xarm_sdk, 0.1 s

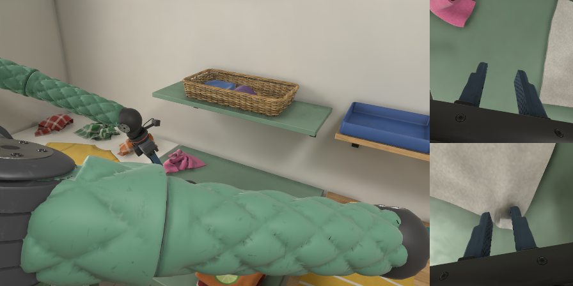R 587 -122 824, 20 10 -97, 9 -99 -9, 25. L 771 152 921, 34 -23 -91, -44 -90 6, 37. Base. Camera -31 -546 1558, 77 43 -46, 50 -87 3
right.set_servo_cartesian([586.6, -121.6, 823.7, -175.0, -12.2, 3.8])
right.set_gripper_position(196)
left.set_servo_cartesian([770.6, 152.1, 921.0, 176.0, -24.2, -24.4])
left.set_gripper_position(286)
base.move(0.0, 0.0, 0.0)

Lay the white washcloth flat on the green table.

right.set_servo_cartesian([586.7, -121.9, 823.9, -175.0, -12.3, 3.9])
right.set_gripper_position(329)
left.set_servo_cartesian([770.5, 152.0, 921.2, 175.9, -24.2, -24.4])
